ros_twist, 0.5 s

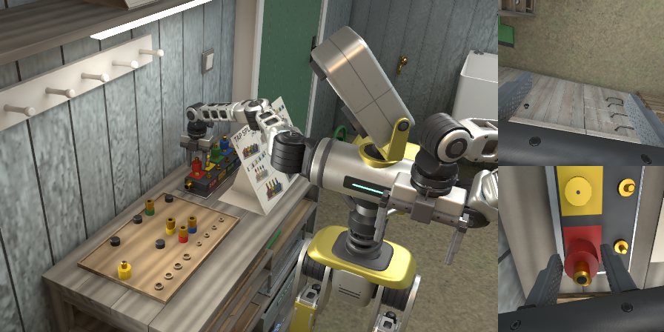R -245 -678 904, 0 0 -100, -18 98 0, 46. L 381 135 1311, 0 0 -100, 0 100 0, 110. Base. Camera 1133 153 1857, -78 -35 -51, -44 90 6

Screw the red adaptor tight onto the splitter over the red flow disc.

right_twist: {linear: {x: 0.000, y: 0.000, z: -0.001}, angular: {x: 0.00, y: 0.00, z: -0.02}}
right_gripper: {position: 0.027}
left_twist: {linear: {x: 0.000, y: 0.000, z: 0.000}, angular: {x: 0.00, y: 0.00, z: 0.00}}
left_gripper: {position: 0.110}
cmd_vel: {linear: {x: 0.000, y: 0.000}, angular: {z: 0.000}}
